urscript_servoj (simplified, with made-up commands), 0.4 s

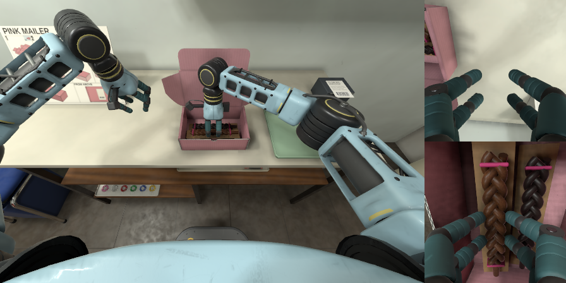R joints 76 8 -80 68 82 -97 58, 491 -4 806, -16 0 -99, 99 1 -16, 23, tips 18 -19 130, 19 20 130, -19 20 131, -19 -19 131. L joints 73 55 -58 110 75 -101 -36, 502 240 931, 24 0 -97, -9 100 -3, 33, tips 19 25 131, 19 -25 131, -19 -24 131, -19 25 131. Torso joints 593. Base. Head 0 56. Camera 125 1 1281, 55 0 -83, 0 -100 0
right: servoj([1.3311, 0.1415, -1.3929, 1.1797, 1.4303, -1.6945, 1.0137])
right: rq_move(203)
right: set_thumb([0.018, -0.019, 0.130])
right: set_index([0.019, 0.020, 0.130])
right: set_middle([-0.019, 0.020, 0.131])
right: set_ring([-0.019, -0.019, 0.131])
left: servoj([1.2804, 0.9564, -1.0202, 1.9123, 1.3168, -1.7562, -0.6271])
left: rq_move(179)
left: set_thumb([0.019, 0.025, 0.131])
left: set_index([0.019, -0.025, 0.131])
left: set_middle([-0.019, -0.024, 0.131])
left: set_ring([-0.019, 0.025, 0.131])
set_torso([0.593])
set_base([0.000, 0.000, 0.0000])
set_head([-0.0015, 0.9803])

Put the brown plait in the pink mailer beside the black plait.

right: servoj([1.2993, 0.1405, -1.4075, 1.1691, 1.4058, -1.6604, 1.0028])
right: rq_move(237)
right: set_thumb([0.018, -0.013, 0.128])
right: set_index([0.019, 0.009, 0.126])
right: set_middle([-0.019, 0.008, 0.126])
right: set_ring([-0.019, -0.007, 0.127])
left: rq_move(181)
left: set_index([0.019, -0.025, 0.130])
left: set_middle([-0.019, -0.025, 0.131])
set_base([0.000, 0.000, -0.0002])
